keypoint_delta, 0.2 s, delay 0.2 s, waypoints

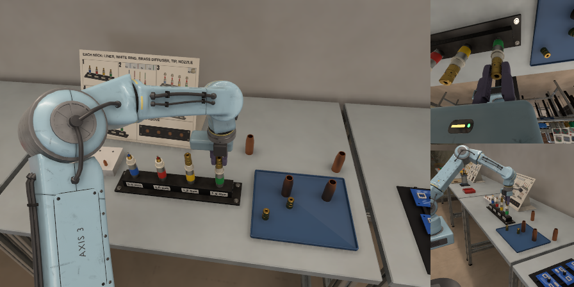R 2 573 521, 1 100 -1, 99 -1 -12, 17. Base. Camera 717, -2 70 71, 100 3 0

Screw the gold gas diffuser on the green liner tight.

R498500497521500505482500494 B500500500
